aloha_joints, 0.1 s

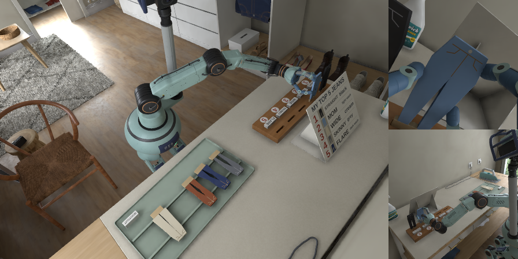R joints -64 63 53 68 -72 28, 508 607 131, 100 -1 -1, 0 -100 8, 70, tips 0 -46 147, 36 22 147, -35 20 146. Torso joints 189. Base. Camera 928 -404 1001, -56 37 -74, 67 72 -15
[-1.116, 1.102, 0.931, 1.195, -1.262, 0.484, 0.49, 0.000, -0.046, 0.147, 0.036, 0.022, 0.147, -0.035, 0.020, 0.146, 0.189, 0.000, 0.000, 0.000]

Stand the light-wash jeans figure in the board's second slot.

[-1.114, 1.110, 0.928, 1.193, -1.263, 0.490, 0.39, 0.000, -0.035, 0.146, 0.032, 0.014, 0.145, -0.033, 0.014, 0.146, 0.189, 0.000, 0.000, 0.000]
